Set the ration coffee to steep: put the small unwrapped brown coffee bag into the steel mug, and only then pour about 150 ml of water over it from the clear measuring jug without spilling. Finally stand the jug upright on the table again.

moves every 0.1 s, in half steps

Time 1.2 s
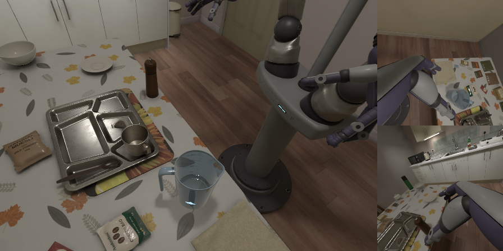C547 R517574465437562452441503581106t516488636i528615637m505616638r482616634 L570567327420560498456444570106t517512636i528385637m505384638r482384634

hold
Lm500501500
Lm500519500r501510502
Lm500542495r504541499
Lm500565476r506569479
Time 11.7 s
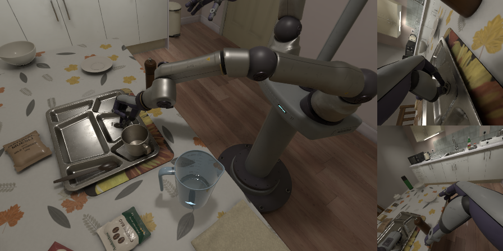C547 R517574465437562452441503581106t516488636i528615637m506616638r482616634 L448652390455585473564510424000t517460636i523444634m505464592r489472578

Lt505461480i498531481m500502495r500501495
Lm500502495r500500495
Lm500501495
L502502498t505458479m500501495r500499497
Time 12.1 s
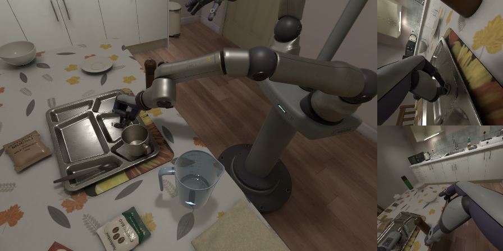C547 R517574465437562452441503581106t516488636i528615637m505616638r482616634 L448652390455585473564510424000t517462637i523446635m505466587r489472571

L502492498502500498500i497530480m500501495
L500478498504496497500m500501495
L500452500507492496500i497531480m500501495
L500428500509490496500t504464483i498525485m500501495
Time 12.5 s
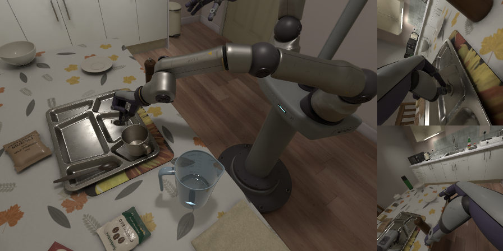C547 R517574465437562452441503581106t516488636i528615637m505616638r482616634 L448647390457587474566511426000t517462637i523446635m506467582r489472570

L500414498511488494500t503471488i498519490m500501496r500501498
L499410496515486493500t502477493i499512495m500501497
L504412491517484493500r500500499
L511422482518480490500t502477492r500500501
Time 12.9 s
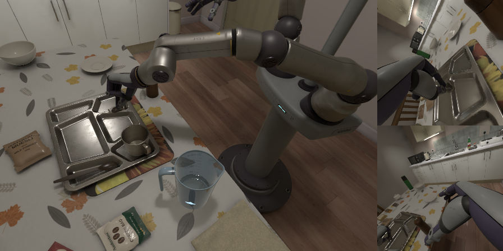C547 R517574465437562452441503581106t516488636i528615637m505616638r482616634 L449626388465592480576515436000t516455636i523446635m505467579r489473569

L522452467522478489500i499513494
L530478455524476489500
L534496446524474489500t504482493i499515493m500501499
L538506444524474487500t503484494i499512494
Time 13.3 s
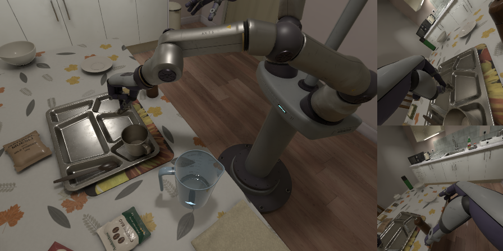C547 R517574465437562452441503581106t516488636i528615637m506616638r482616634 L456622379475597491587518455000t515455635i523447636m505467580r489473570

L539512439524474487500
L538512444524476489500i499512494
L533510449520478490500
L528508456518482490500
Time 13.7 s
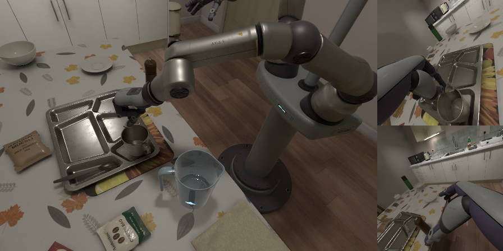C547 R517574465437562452441503581106t516488636i528615637m506616638r482616634 L463624369483598503595517472000t515455635i523447635m506467580r489473570

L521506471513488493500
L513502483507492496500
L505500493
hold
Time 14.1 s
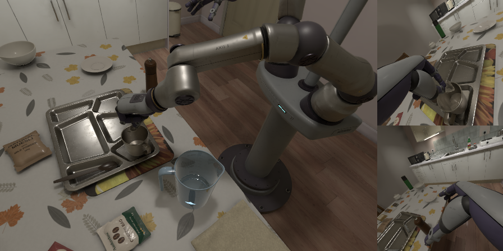C547 R517574465437562452441503581106t516488636i528615637m506616638r482616634 L467625365486599509597516480000t515455635i523447635m505467580r489473570

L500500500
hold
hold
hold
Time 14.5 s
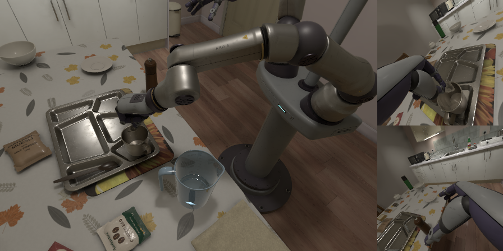C547 R517574465437562452441503581106t516488636i528615637m506616638r482616634 L467625365486599508597516480000t515455635i523447635m505467580r489473570

L498508500499500496500
L498516500499500494500
L496530501498500490500
L496536499497500486500
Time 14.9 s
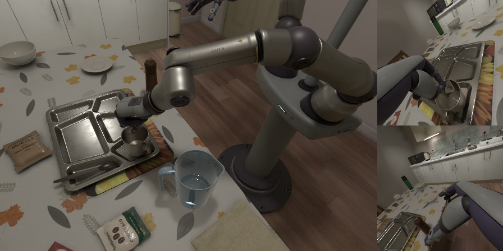C547 R517574465437562452441503581106t516488636i528615637m506616638r482616634 L466628365490599508597511480000t515455635i523447635m505467580r489473570

L496540499497500486500
L498536498496500493500
L498534500497500496500
L498532500499500496500
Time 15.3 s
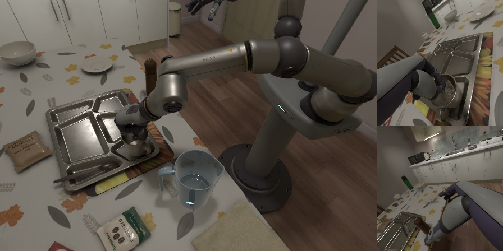C547 R517574465437562452441503581106t516488636i528615637m505616638r482616634 L466637365497600506598504479000t515455635i523447635m505467580r489473570

L498526500
L500518500
L500510500
hold
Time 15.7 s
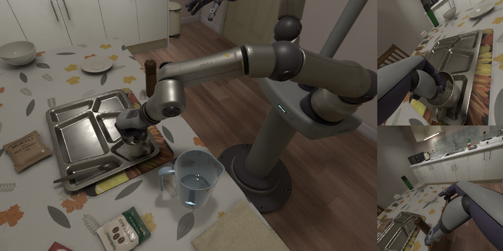C547 R517574465437562452441503581106t516488636i528615637m505616638r482616634 L466641365498600506598503479000t515455635i523447635m505467580r489473570

L500500500
hold
hold
Lt503490496i500506497m500500503r500499505
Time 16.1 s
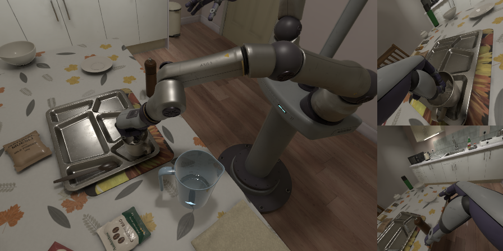C547 R517574465437562452441503581106t516488636i528615637m506616638r482616634 L466641365498600506598503479000t515455635i523447635m506467580r489473570

Lt502502500i500494501m500501509r500499510
Lt502510501i502486502m500498515r500500513
Lt501511501i501485502m500498510r500498512
Lt500511501i501490502m500498507r500497509
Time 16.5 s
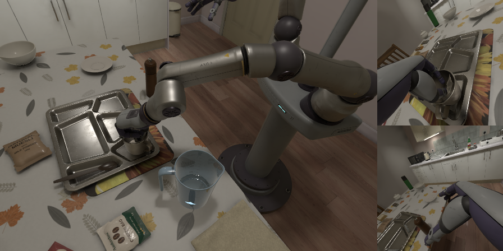C547 R517574465437562452441503581106t516488636i528615637m505616638r482616634 L466641365498600506598503479000t517464636i524433638m505466591r489471584

Lt499504501m500499504
Lm500498507
Lt500499500
hold
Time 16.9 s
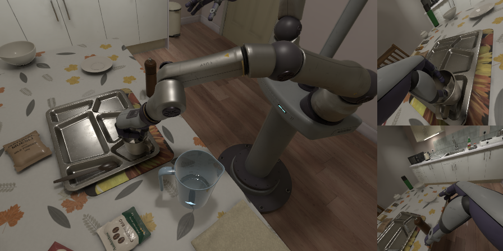C547 R517574465437562452441503581106t516488636i528615637m505616638r482616634 L466641365498600506598503479003t517467637i524431638m506464598r489469588

hold
hold
L500488500
L500472500500500502500
L502448500501500506500
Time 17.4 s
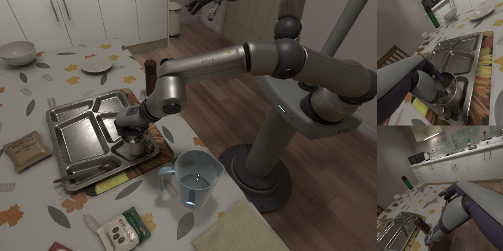C547 R517574465437562452441503581106t516488636i528615637m506616638r482616634 L466637365497600506598504479003t517467637i524431638m505464599r489469588

L504436501502502508500t500502500i500498500
L513434502496510503500t500504500i500496500
L525444501489518496500t500502500i500498500
L539458502482528489500t500506500i501494500
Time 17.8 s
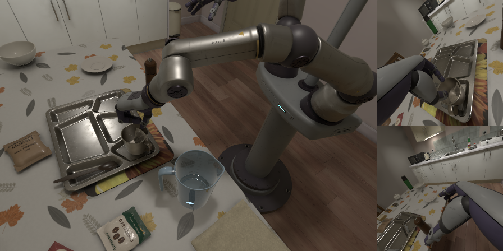C547 R517574465437562452441503581106t516488636i528615637m505616638r482616634 L469625365496600503596505472007t516469637i524428638m506464599r489469588

L550478504476538482500t500502500i500498500
L554488506473544477500t500507500i501494500
L556492503471544475500t500501500i500499500
L556498503470546473500t500506500i500494500
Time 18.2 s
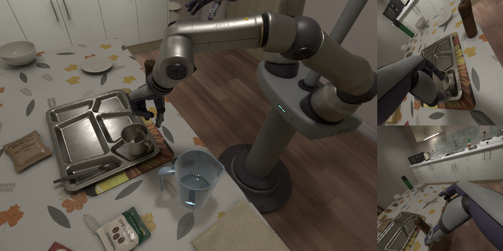C547 R517574465437562452441503581106t516488636i528615637m505616638r482616634 L481621365509598483582483446014t516474637i525423638m506464599r489469588

L556504503472546473500t500501500i500499500
L553510502472546473500t500507500i500494500
L551510500472548473500t500501500i500499500
L547514499474546471500t500506500i500494500
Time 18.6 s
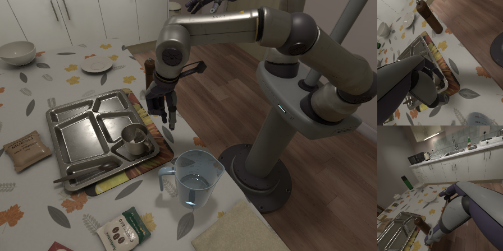C547 R517574465437562452441503581106t516488636i528615637m506616638r482616634 L494622364517588456549454426021t516479637i525419639m506464599r489469588

L544516497475544468500t500501500i500499500
L542518498475544468500t500506500i500494500
L542518496475544468500t500501500i500499500
L540520494477544466500t500506500i500494500
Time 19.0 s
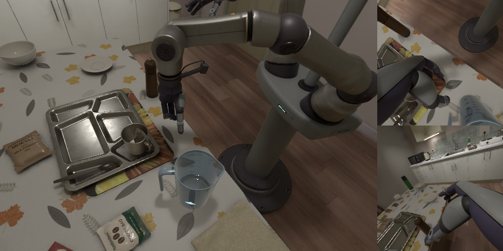C547 R517574465437562452441503581106t516488636i528615637m506616638r482616634 L503625362518574436510433426027t516483637i526415639m505464599r489469588

L535518493477544464500t501510500i501490500
L533518491479542465500t500516500i501485500
L533518491478542463500t500518500i501483500
L531516490478540462500t500518499i502483499
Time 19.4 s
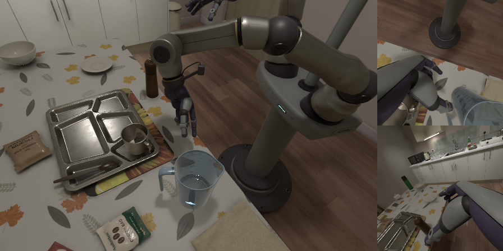C547 R517574465437562452441503581106t516488636i528615637m505616638r482616634 L510628360513559420468426441054t516501637i527397639m506464599r489469588

L526516489478540462500t500515499i501486499
L526514487480538461500
L524514487480538459500
L522514486480538459500
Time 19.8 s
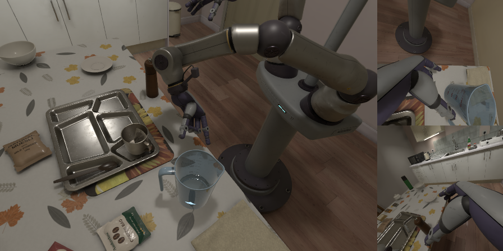C547 R517574465437562452441503581106t516488636i528615637m505616638r482616634 L514629357504545411437432463071t516512636i528386638m505464599r489469588

L520514486480536459500
L519512484479534457500
L519512484479534457500
L519510482481534457500
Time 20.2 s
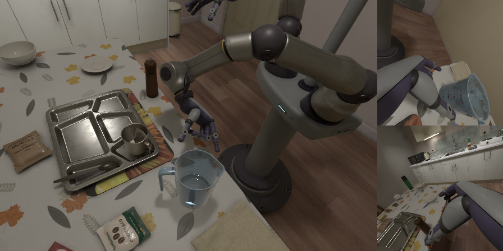C547 R517574465437562452441503581106t516488636i528615637m505616638r482616634 L518631353491533406412453492071t516512636i528386638m505464599r489469588

L517510484483532456500
L517512484484530458500
L515510485484526462500
L513508485485524466500
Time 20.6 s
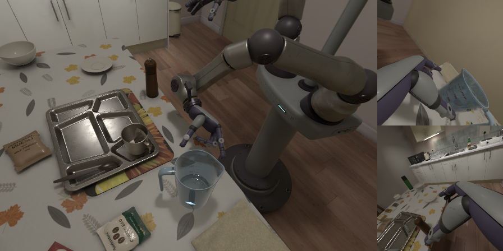C547 R517574465437562452441503581106t516488636i528615637m505616638r482616634 L521634349478526406403487520071t516512636i528386638m505464599r489469588

L510506490489518474500
L507504493493512483500
L505502495496508489500
hold
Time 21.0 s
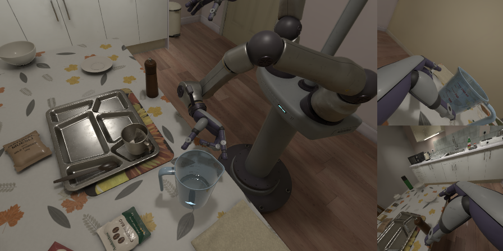C547 R517574465437562452441503581106t516488636i528615637m505616638r482616634 L523634348472525407404500529071t516512636i528386638m505464599r489469588

hold
hold
Lt500501500i500498499m500499501
Lt501508497i501489495m500487514r500496507
Lt501518491i502478487m500455529r498475529
